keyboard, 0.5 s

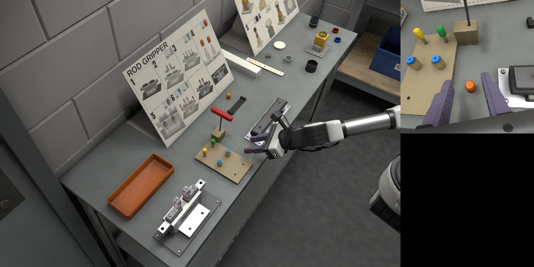R 170 926 684, -72 63 31, 40 1 92, 38. Base. Camera 1854, 0 78 62, 100 0 0

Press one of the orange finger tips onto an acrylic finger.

> a3 f8 w1 x10
